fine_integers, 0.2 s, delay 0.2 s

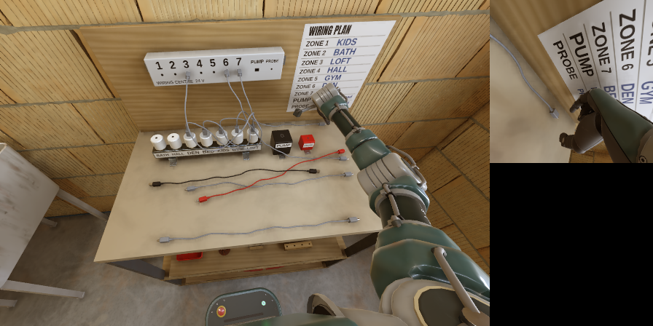R 721 -462 63, -3 -53 -85, 99 -13 4, 29, tips 15 16 124, 15 77 126, 6 44 74, -10 40 66, -22 40 59. Base. Head -9 52. Camera 129 -16 583, 60 -9 -79, -15 -99 0
72057,-46155,6341,20330,17650,-5438,2900,1496,1649,12416,1507,7702,12564,644,4396,7382,-1001,4004,6595,-2169,3953,5902,0,0,0,-1516,9099

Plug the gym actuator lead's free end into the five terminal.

72321,-45915,3673,20360,17572,-5511,2904,1505,1666,12458,1509,7668,12562,641,4395,7332,-1006,3999,6581,-2097,3961,5840,1,1,-2,-1528,9094
